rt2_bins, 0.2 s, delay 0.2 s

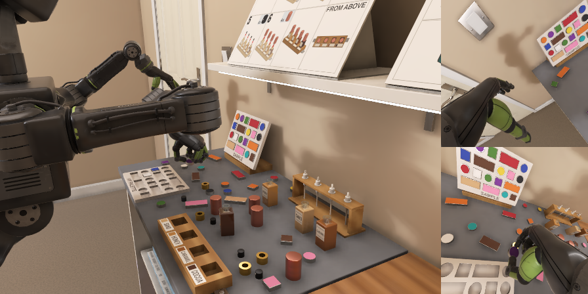R 435 61 76, -8 19 -98, 92 -35 -14, 11, tips 18 28 106, 18 65 107, 6 45 63, -10 43 56, -22 41 51. L 480 449 215, 1 0 -100, -100 0 -1, 96, tips 15 12 123, 21 -106 124, 4 -106 125, -13 -107 122, -28 -104 102. Base. Camera 126 -876 448, 38 87 -31, 91 -42 -4

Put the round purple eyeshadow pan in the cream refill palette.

0 120 159 114 128 128 129 255 128 128 128 128 128 128 128 128 128 128 128 128 128 128 128 128 128 128 128 128 128 0 128 128 128 128 128 128 128 128 128 128 128 128 128 128 128 128 128 128
